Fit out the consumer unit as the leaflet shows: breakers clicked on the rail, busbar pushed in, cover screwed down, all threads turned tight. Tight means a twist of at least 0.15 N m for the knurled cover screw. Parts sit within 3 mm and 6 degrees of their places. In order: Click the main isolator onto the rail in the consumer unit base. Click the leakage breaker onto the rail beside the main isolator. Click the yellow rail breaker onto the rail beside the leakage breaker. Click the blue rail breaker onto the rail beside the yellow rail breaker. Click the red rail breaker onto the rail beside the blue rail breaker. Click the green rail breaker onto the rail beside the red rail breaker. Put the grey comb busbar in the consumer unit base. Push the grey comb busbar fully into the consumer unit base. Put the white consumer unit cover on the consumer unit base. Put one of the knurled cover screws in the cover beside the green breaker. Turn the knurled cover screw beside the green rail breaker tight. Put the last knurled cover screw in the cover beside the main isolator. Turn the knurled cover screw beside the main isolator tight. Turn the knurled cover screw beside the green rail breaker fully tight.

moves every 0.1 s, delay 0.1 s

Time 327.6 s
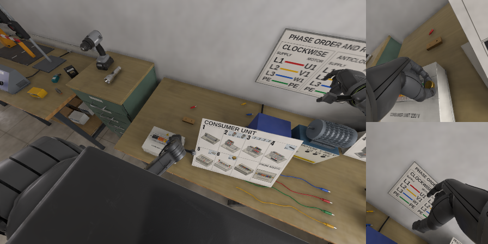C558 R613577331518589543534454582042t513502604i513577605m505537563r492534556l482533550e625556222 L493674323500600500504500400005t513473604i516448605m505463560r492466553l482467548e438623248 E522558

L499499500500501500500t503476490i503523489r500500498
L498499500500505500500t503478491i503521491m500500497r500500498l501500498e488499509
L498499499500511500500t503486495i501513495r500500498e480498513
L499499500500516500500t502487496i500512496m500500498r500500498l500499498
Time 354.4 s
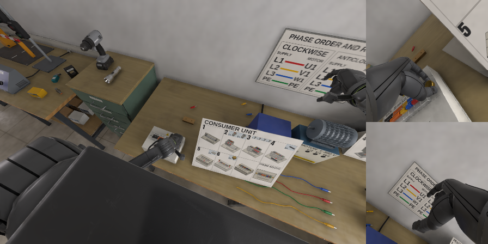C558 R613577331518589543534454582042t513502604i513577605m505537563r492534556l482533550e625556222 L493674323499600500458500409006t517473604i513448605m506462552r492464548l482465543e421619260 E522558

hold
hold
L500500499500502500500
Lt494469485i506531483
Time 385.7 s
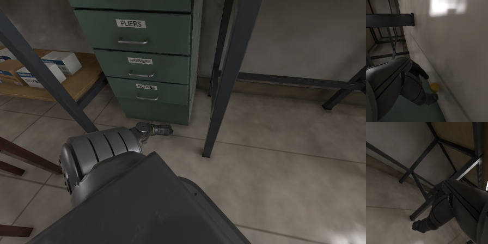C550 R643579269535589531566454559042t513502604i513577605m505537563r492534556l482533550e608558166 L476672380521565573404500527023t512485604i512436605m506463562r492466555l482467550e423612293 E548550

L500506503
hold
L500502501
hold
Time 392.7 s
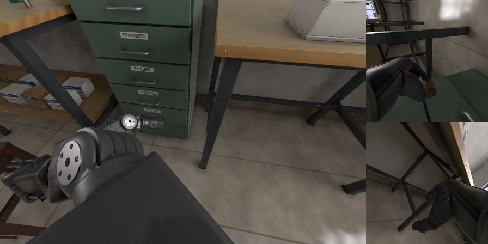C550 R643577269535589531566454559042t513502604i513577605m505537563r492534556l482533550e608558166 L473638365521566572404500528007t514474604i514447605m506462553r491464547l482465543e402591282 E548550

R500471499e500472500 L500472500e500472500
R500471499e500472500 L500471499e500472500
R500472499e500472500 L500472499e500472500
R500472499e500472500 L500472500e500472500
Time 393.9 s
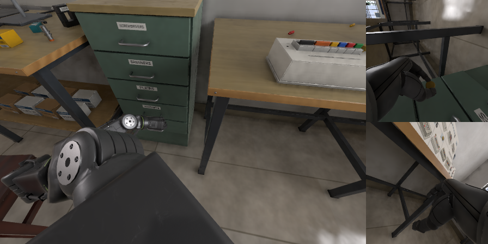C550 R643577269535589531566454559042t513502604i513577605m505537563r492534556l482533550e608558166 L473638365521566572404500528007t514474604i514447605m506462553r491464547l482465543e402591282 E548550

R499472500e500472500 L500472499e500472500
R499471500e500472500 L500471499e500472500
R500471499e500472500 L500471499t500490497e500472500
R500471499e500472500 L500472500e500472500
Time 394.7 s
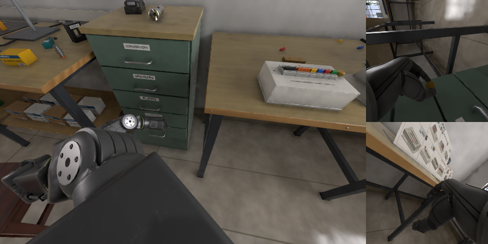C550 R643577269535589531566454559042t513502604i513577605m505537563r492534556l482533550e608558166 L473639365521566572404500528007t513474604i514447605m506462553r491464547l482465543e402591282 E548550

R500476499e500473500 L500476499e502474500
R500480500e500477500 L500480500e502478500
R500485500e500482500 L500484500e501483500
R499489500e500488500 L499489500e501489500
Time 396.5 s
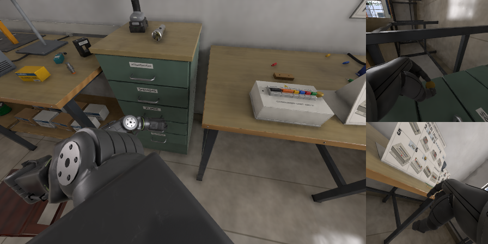C550 R643579269535589531566454559042t513502604i513577605m505537563r492534556l482533550e608558166 L473640365521566572404500528007t513474604i514447605m506462553r491464547l482465543e403592282 E548550

R500466499e500471501 L500466499e498469501
R500469499e500472500 L500469500e499471501
R499471500e500473500 L500471500e500472500
R499471500e500471500 L500470500e500472500
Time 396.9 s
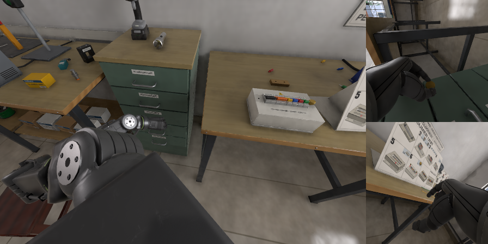C550 R643577269535589531566454559042t513502604i513577605m505537563r492534556l482533550e608558166 L473639365521566572404500528007t513474604i514447605m506462553r491464547l482465543e402591282 E548550

R499470499e500471500 L500470499e500472500
R499471499e500472500 L500471499e500472500
R499471499e500472500 L499471499e500472500
R500472499e500472500 L499472499e500472500
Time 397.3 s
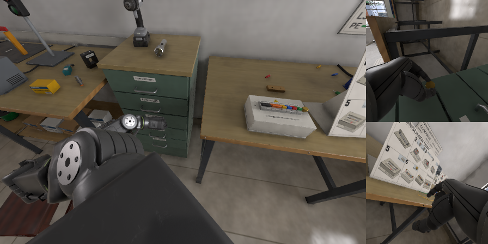C550 R643577269535589531566454559042t513502604i513577605m505537563r492534556l482533550e608557166 L473638365521566572404500528007t513474604i514447605m506462553r491464547l482465543e402590282 E548550

R500472499e500473500 L499473500e500473500
R500473499e500473500 L500473500e501473500
R499471499e500472500 L500471500e500472500
R499471499e500472500 L500471499e500472500
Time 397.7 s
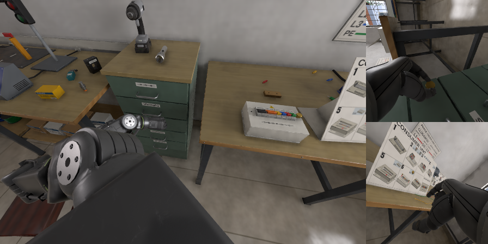C550 R643577269535589531566454559042t513502604i513577605m505537563r492534556l482533550e608558166 L473638365521566572404500528007t513474604i514447605m506462553r491464547l482465543e402591282 E548550

R499471499e500472500 L499471499e500472500
R499472499e500472500 L499472499e500472500
R499472499e500472500 L499472499e500472500
R499472500e500472500 L500472499e500473500
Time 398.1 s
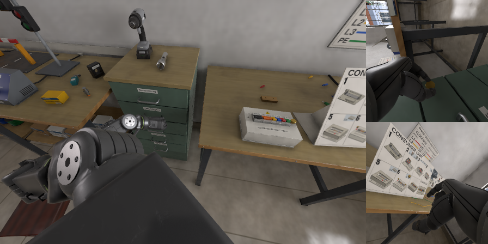C550 R643577269535589531566454559042t513502604i513577605m505537563r492534556l482533550e608558166 L473638365521566572404500528007t513474604i514447605m506462553r491464547l482465543e402591282 E548550

R500472499e500473500 L500472499e500473500
R500472499e500473500 L500472499e500473500
R500471499e500473500 L499472500e500473500
R499472499e500473500 L499472500e500473500
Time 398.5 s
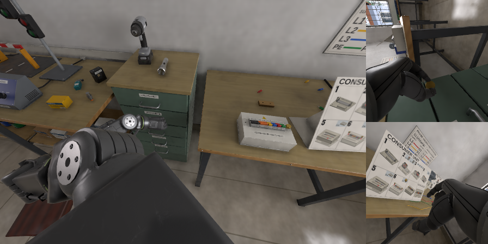C550 R643577269535589531566454559042t513502604i513577605m505537563r492534556l482533550e608558166 L473638365521566572404500528007t513474604i514447605m506462553r491464547l482465543e402591282 E548550

R499472499e500473500 L499472500e500473500
R499472499e500473500 L500472499e500473500
R499473499e500473500 L500473499e500473500
R499473499e500473500 L500473499e500473500
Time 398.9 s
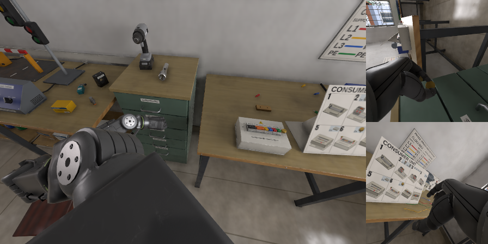C550 R643577269535589531566454559042t513502604i513577605m505537563r492534556l482533550e608558166 L473638365521566572404500528007t513474604i514447605m506462553r491464547l482465543e402591282 E548550

R499473499e500473500 L499474499e501473500
R499471499e500472500 L499471499e500472500
R499471499e500472500 L499471499e500472500
R499471499e500472500 L500471499e500472500
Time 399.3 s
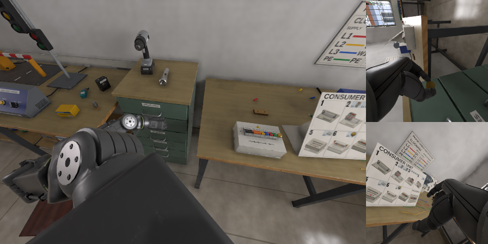C550 R643577269535589531566454559042t513502604i513577605m505537563r492534556l482533550e608558166 L473639365521566572404500528007t513474604i514447605m506462553r491464547l482465543e402592282 E548550

R500472499e500472500 L500472500e500472500
R500471499e500472500 L500471500e500472500
R500472499e500472500 L499472499e500472500
R499472499e500472500 L499471499e500472500
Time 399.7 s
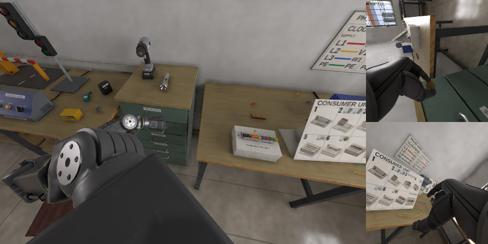C550 R643577269535589531566454559042t513502604i513577605m505537563r492534556l482533550e608558166 L473639365521566572404500528007t513474604i514447605m506462553r491464547l482465543e402591282 E548550

R499472499e500472500 L499472499e500472500
R499471499e500472500 L499471499e500472500
R499472499e500472500 L499472499e500473500
R499472499e500473500 L500473499e500474500
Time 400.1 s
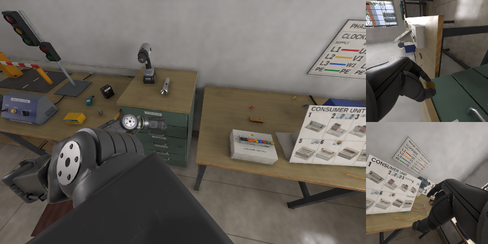C550 R643578269535589531566454559042t513502604i513577605m505537563r492534556l482533550e608558166 L473639365521566572404500528007t513474604i514447605m506462553r491464547l482465543e402591282 E548550

R499474499e500474500 L500474499e501474500
R499476499e500474500 L500476499e502474500
R499479499e500476500 L499479499e502477500
R499484499e500481500 L499484499e502482500
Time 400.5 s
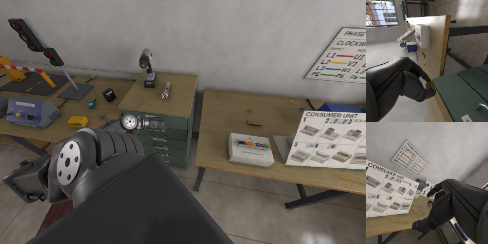C550 R643578269535589531566454559042t513502604i513577605m505537563r492534556l482533550e608558166 L473639365521566572404500528007t513474604i514447605m506462553r491464547l482465543e402592282 E548550

R499488499e500487500 L499488499e501487500
hold
hold
hold
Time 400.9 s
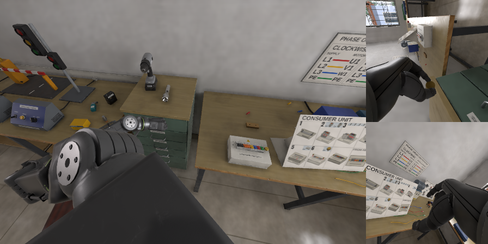C550 R643579269535589531566454559042t513502604i513577605m505537563r492534556l482533550e607558166 L473640365521566572404500528007t513474604i514447605m506462553r491464547l482465543e403592281 E548550

hold
hold
B502497502
B506492508
R501499499 B512485515
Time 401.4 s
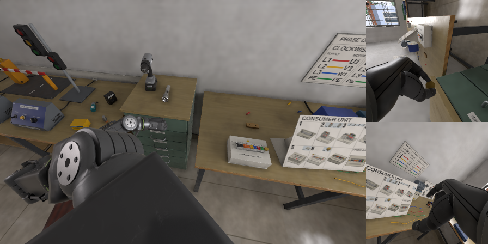C550 R643579269535589531566454559042t513502604i513577605m505537563r492534556l482533550e608558166 L473640365521566572404500528007t513474604i514447605m506462553r491464547l482465543e403592281 E548550

B518479521
B523472527
B528466533
B533461538
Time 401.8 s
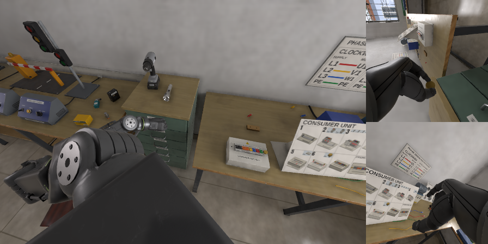C550 R644579269535588531566453559042t513502604i513577605m505537563r492534556l482533550e608558166 L473640365521566572404500528007t513474604i514447605m506462553r491464547l482465543e404592281 E548550

L501499500 B537458543
B540454547
B543450550
B545448552
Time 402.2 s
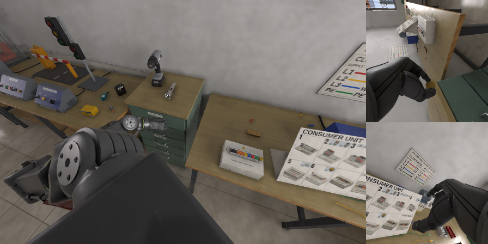C550 R643579269535588531566453559042t513502604i513577605m505537563r492534556l482533550e608558167 L473640365521566572404500528007t513474604i514447605m506462553r491464547l482465543e403592282 E548550

B547447554
B547446554
B547446554
B546447553
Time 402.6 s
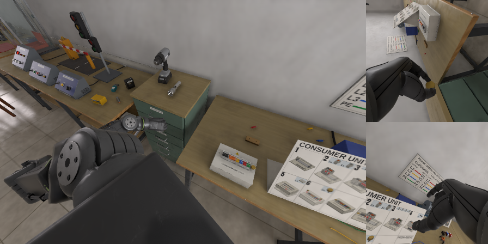C550 R643579269535589531566454559042t513502604i513577605m505537563r492534556l482533550e608558167 L473640365521565573404500528007t513474604i514447605m506462553r491464547l482465543e403592282 E548550

B544449552
B542452549
B539455545
B535459541
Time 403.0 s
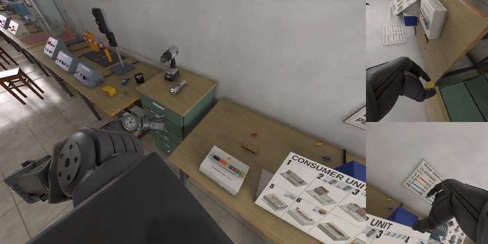C550 R643579269535589531566454559042t513502604i513577605m505537563r492534556l482533550e607558167 L473640365521566573404500528007t513474604i514447605m506462553r491464547l482465543e402592282 E548550

B530464536
B526470530
B521475525
B515481519
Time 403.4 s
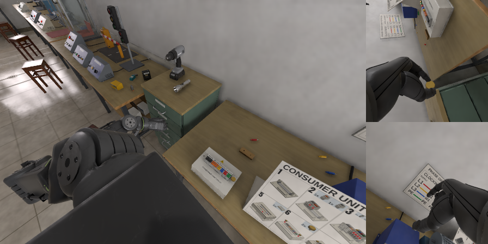C550 R643579269534589531566454559042t513502604i513577605m505537563r492534556l482533550e606558166 L472640365521566573404500528007t513474604i514447605m506462553r491464547l482465543e402592282 E548550

B510488512
hold
hold
hold
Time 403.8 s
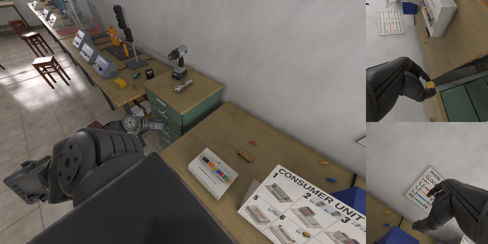C550 R643579269534589531566454559042t513502604i513577605m505537563r492534556l482533550e606558166 L472640365521566573404500528007t513474604i514447605m506462553r491464547l482465543e401592281 E548550

hold
hold
hold
E493502
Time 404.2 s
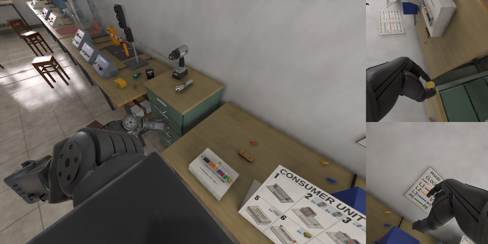C550 R643579269535589531566454559042t513502604i513577605m505537563r492534556l482533550e608558166 L473640365521566572404500528007t513474604i514447605m506462553r491464547l482465543e403592282 E548550

E470506
E440512
E415516
E409517
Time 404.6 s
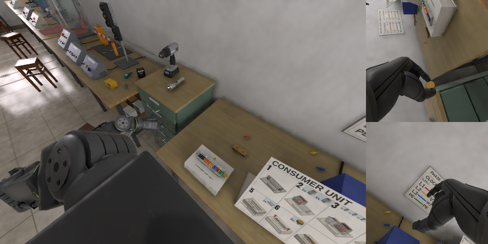C551 R639579284531589534560454565042t513502604i513577605m505537563r492534556l482533550e614558178 L460640362514566574402500518007t513474604i514447605m506462553r491464547l482465543e398592272 E542551

E426514
hold
hold
hold
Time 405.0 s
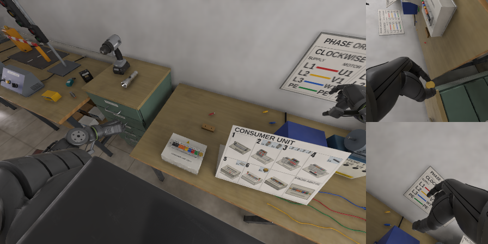C555 R615578328519589543536454581042t513502604i513577605m505537563r492534556l482533550e625557219 L420639344489566575401500485007t513474604i514447605m506462553r491464547l482465543e391591238 E523555

hold
hold
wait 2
L506499499496497496500e502504501
L513499499491494492500e504507503
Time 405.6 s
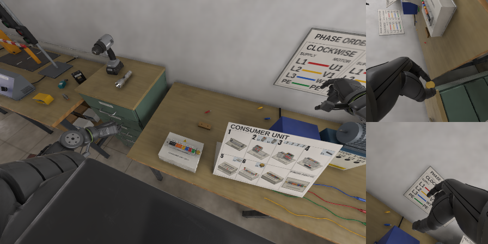C555 R612578330518589543534454582042t513502604i513577605m505537563r492534556l482533550e625557222 L417639342487566574401500483007t513474604i514447605m506462553r491464547l482465543e391591236 E522555

L521498499485490488500e502507508
L526497499481488485500
L529497499479486483500
L530498499478486482500
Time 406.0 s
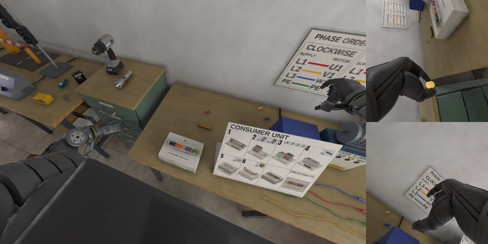C555 R612578330518589543534454582042t513502604i513577605m505537563r492534556l482533550e625557222 L422639341489576564404507474007t513474604i514447605m506462553r491464547l482465543e391593238 E522555

L530498499478485481500
L531498499477485481500
L531499499477485481500
L531501499477485481500e503509521
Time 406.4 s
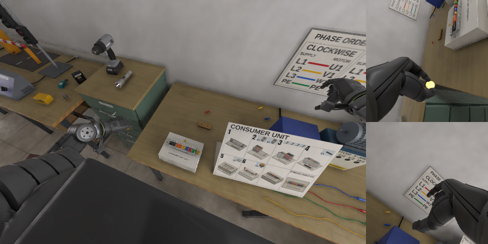C555 R612578330518589543534454582042t513502604i513577605m505537563r492534556l482533550e625557222 L432639340497591542412517456007t513474604i514447605m506462553r491464547l482465543e392596243 E522555

L530503500477485481500e504509520
L530504500477485481500e506511520
L529506500477485481500
L529508500477486481500
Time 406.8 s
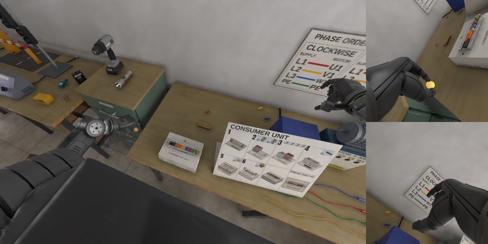C555 R612578330518589543534454582042t513502604i513577605m505537563r492534556l482533550e625557222 L442640340511598518424520438007t513474604i514447605m506462553r491464547l482465543e393599249 E522555

L529510500478486481500
L529512501478485481500
L529513501478485481500
L529515501477485481500
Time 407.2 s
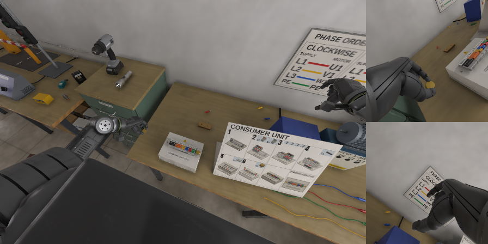C555 R612578330518589543534454582042t513502604i513577605m505537563r492534556l482533550e625557222 L453644339532595495441515420007t513474604i514447605m506462553r491464547l482465543e399606255 E522555

L528516500478486481500
L528517499479487483500
L527517498483489486500
L526518496487491490500
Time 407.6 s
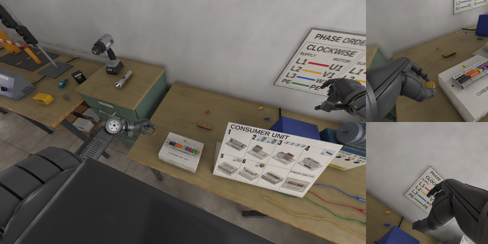C555 R612578330518589543534454582042t513502604i513577605m505537563r492534556l482533550e625557222 L462648339549585481455506411007t513474604i514447605m506462553r491464547l482465543e404610257 E522555

L524518494
L521517493497497497500
L514512494
L508507496
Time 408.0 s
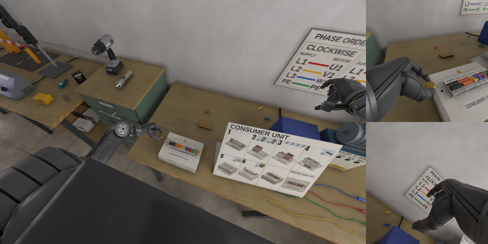C555 R612578330518589543534454582042t513502604i513577605m505537563r492534556l482533550e625557222 L470654337558578475462499407007t513474604i514447605m506462553r491464547l482465543e410614257 E522555

hold
hold
hold
Lt502490497
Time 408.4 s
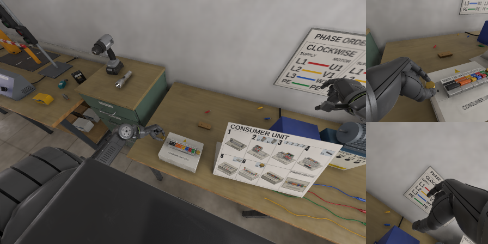C555 R612578330518589543534454582042t513502604i513577605m505537563r492534556l482533550e625557222 L472656337558577476462499407007t513474604i514447605m506462553r491464547l482465543e411615257 E522555

hold
hold
L501500499
L503500498
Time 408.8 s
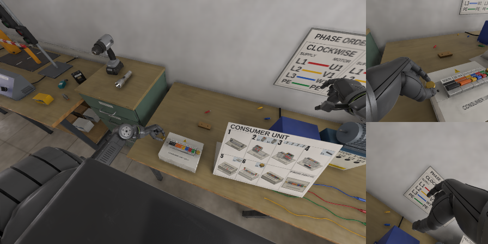C555 R612578330518589543534454582042t513502604i513577605m505537563r492534556l482533550e625557222 L472656337558577476462499407007t514474604i514447605m506462553r491464547l482465543e411615257 E522555

L504501497
L506501497500500501500
L506501496
L507501497
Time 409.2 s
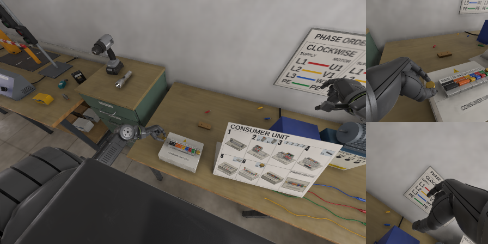C555 R612578330518589543534454582042t513502604i513577605m505537563r492534556l482533550e625557222 L474656336558578476462499407007t514474604i514447605m506462553r491464547l482465543e412615256 E522555

L507501497500501501500
L507501497
L506501497
L505502496500500501500
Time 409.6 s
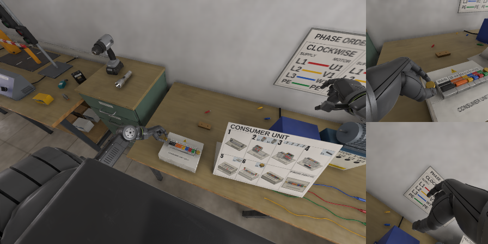C555 R612578330518589543534454582042t513502604i513577605m505537563r492534556l482533550e625557222 L476657335557578475462499408007t514474604i514447605m506462553r491464547l482465543e413616257 E522555

L504503497
L502505497
L501506499
L500506499t500491497
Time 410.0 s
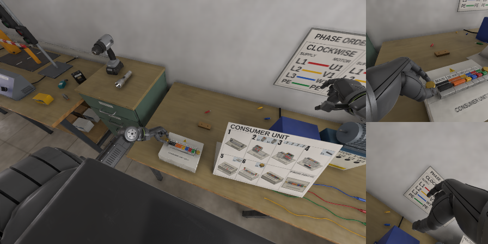C555 R612578330518589543534454582042t513502604i513577605m505537563r492534556l482533550e625557222 L477658335556579475462498408007t514474604i514447605m506462553r491464547l482465543e413616256 E522555

L500506500
L499506499
L499506499
L499506499
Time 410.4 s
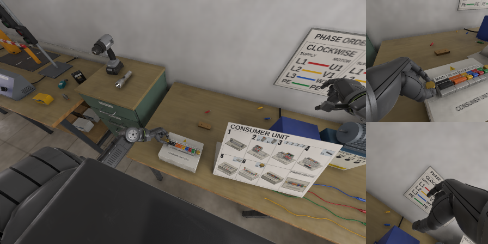C555 R612578330518589543534454582042t513502604i513577605m505537563r492534556l482533550e625557222 L477660335556579475462498408007t513475604i514447605m506462553r491464547l482465543e414617256 E522555

L500505499
hold
L500499500
hold
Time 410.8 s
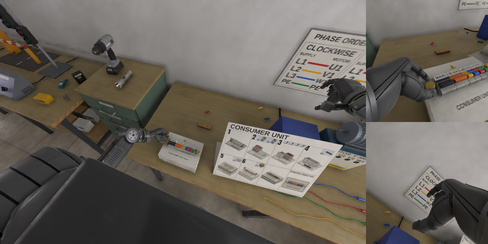C555 R612578330518589543534454582042t513502604i513577605m505537563r492534556l482533550e625557222 L477661335557579475462499408008t514475604i514448604m506462553r491464547l482465543e414617257 E522555

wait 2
Li500507498
hold
Lt500493499i500504499
Lt500499500i501501500
Lt500501500i501499500
Lt501501500i501498500
Lt500502500i500498500
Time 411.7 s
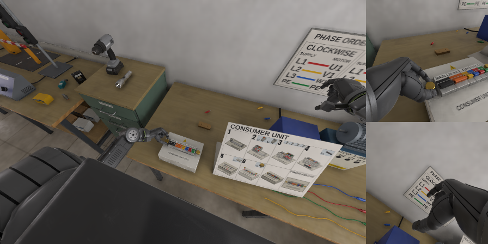C555 R612578330518589543534454582042t513502604i513577605m505537563r492534556l482533550e625557222 L477661335556579475462498408010t513477604i514447605m506462553r491464547l482465543e414617257 E522555

Lt500502500i500497500
Lt500505500i500495501m500501503r500501502l500500501
Li499494501m500500505r500502503l500501503
Lt500504500r500503504l501502503
Li499497500m499500505r500501505l500501504
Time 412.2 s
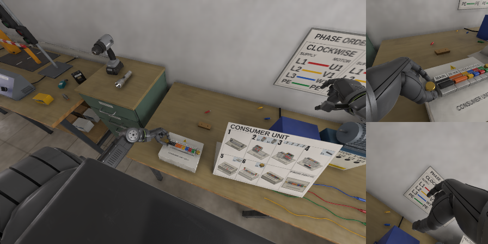C555 R612578330518589543534454582042t513502604i513577605m505537563r492534556l482533550e625557222 L477661335556579475462498408017t513482604i514441605m506463555r492465549l482466544e414617256 E522555

Lm499501504
Lm500501504r500499503l500500503
Li500499500m500500502r500500502
hold
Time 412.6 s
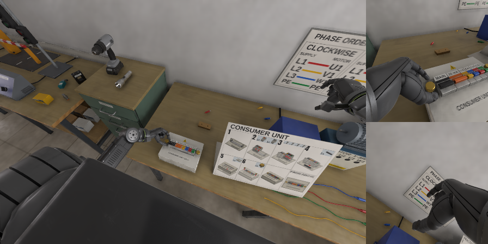C555 R612578330518589543534454582042t513502604i513577605m505537563r492534556l482533550e625557222 L477661335556579475462498408020t513483604i513438605m505463562r492466554l482467549e414617256 E522555

Lm500500501l500500501
hold
L499500499500500501500
L500499499501500503500
L500499499502500506500
L501499498504500509500
L502499498506500513500
